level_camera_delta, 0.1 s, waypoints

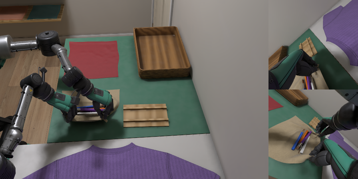R -271 886 813, 0 100 0, 100 0 3, 0, tips 13 39 125, 21 49 125, 4 49 125, -12 47 122, -28 49 109. L -127 887 810, -1 100 -1, -100 -1 -4, 0, tips 15 -40 125, 22 -51 126, 3 -50 125, -12 -47 122, -28 -49 109. Base. Camera 937, 0 68 74, 100 0 0

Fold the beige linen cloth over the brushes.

R499496520483500499500t503519493i499490496m501496498r500500500l500500500 L499494520483500499500t502481493i499510496m501504498r500500500l500500500 B501500500
